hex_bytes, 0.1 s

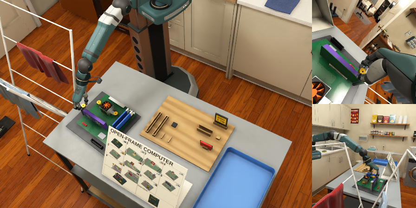R -520 1412 992, 0 100 1, -57 1 -82, 17, tips 15 29 124, 24 60 126, 6 63 125. Base. Camera 1547, -8 82 57, 100 9 0

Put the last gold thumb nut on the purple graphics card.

76E7FF7F88017FF83AFA1800800800800800800800800800800800800
